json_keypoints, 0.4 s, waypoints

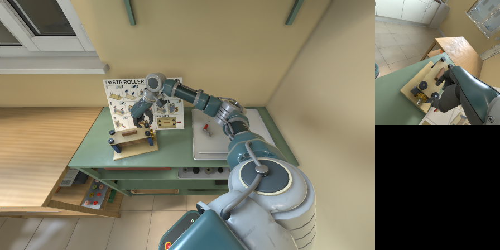R 554 -140 147, -1 -1 -100, 24 97 -2, 20, tips 15 23 124, 15 71 125, 7 44 74, -10 41 66, -21 40 59. Base. Head -39 50. Camera 114 -53 620, 50 -40 -77, -63 -78 0
{"arm": {"points": [554.6, -138.0, 267.0, 548.8, -159.1, 147.3, 558.3, -120.5, 146.7], "thumb": [14.8, 22.7, 124.1], "index": [15.3, 71.1, 125.4], "middle": [6.5, 43.7, 74.3], "ring": [-10.1, 40.6, 66.1], "little": [-21.1, 39.6, 59.2]}, "base": [0.0, 0.0, 0.000], "head": [-0.680, 0.874]}

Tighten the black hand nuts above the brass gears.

{"arm": {"points": [571.5, -146.3, 264.6, 574.6, -168.4, 145.0, 566.9, -128.7, 144.3], "thumb": [14.2, 22.4, 124.6], "index": [15.1, 71.4, 125.4], "middle": [5.7, 43.7, 74.2], "ring": [-10.2, 40.6, 65.5], "little": [-21.6, 39.7, 58.8]}}
